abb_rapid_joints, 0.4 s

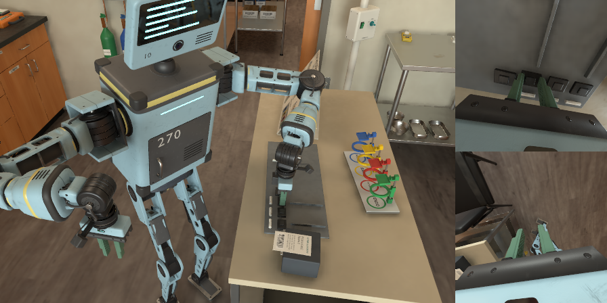R joints 111 84 -92 125 94 -96 -85, 334 -403 205, 0 -2 -100, -80 -59 1, 29. L joints 99 47 -112 114 78 -69 -69, 391 217 26, -1 0 -100, 66 -75 0, 29. Torso joints 500. Base. Camera 991 -586 992, -59 53 -60, 67 74 -1
T_ROB_R: MoveAbsJ [111.1,83.7,-91.9,124.9,94.3,-96.1,-85.1], vmax, fine, tool0;
T_ROB_R: g_MoveTo 28.7;
T_ROB_L: MoveAbsJ [99.2,46.8,-111.8,114.2,78.4,-69.1,-68.9], vmax, fine, tool0;
T_ROB_L: g_MoveTo 29.1;
Set_torso [499.6];
Set_base [0.0,0.0,0.0];

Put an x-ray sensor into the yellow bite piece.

T_ROB_L: MoveAbsJ [99.5,47.0,-111.7,114.5,78.7,-69.4,-68.6], vmax, fine, tool0;
T_ROB_L: g_MoveTo 0.0;
Set_base [-0.1,0.1,0.0];
